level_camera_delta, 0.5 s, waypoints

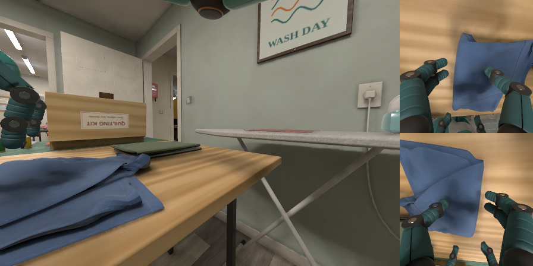R -244 17 124, 1 99 12, -69 10 -72, 64, tips 0 -41 146, 12 40 147, -12 41 147. L -362 14 235, 6 99 10, 68 -12 73, 65, tips 0 42 146, 12 -41 147, -12 -41 146. Base. Camera 110, 0 6 100, 100 0 0

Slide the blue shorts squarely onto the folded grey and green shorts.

R498506494499500499501t500497500i500501500m500500500 L496506494500500500502t500502500i500500500m500500500 B500500500
